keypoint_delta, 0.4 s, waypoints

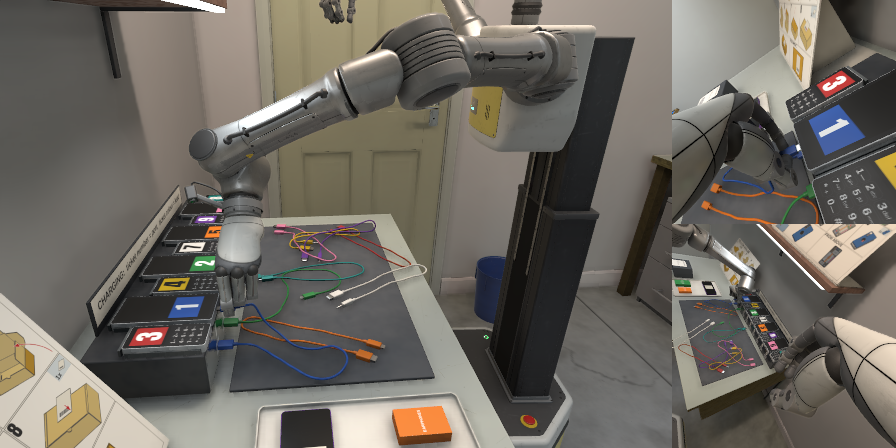R 23 -32 1284, 12 99 -12, -71 0 -70, 23, tips 15 31 134, 25 70 135, 6 71 135, -11 71 131. L -166 408 568, -6 100 -7, -17 6 98, 0, tips 18 -41 122, 20 -62 123, 7 -49 68, -11 -47 60. Base. Camera 487, 0 41 91, 100 0 0

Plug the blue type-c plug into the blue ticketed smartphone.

R500500500503500503497500497t500500500i500500500m500500500 L493500500500499500500499500t503478490i503521488m500501501r500500500 B500500500
